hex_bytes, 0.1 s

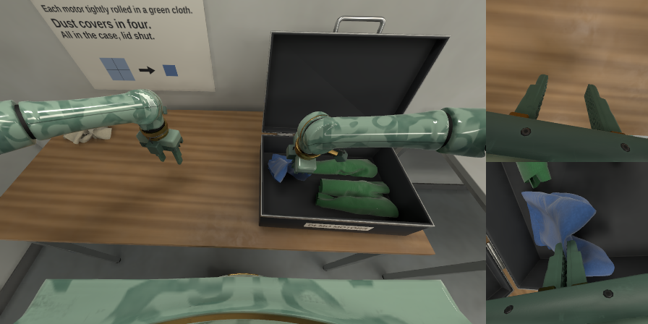R 170 489 342, 2 96 28, -6 28 -96, 3. L -239 489 363, 0 100 -1, 98 0 -19, 50. Base. Head 0 54. Camera 627, 0 81 58, 100 0 0

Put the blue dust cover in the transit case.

80587180883A7F2806F9F8008008008008008008C1800800800800800
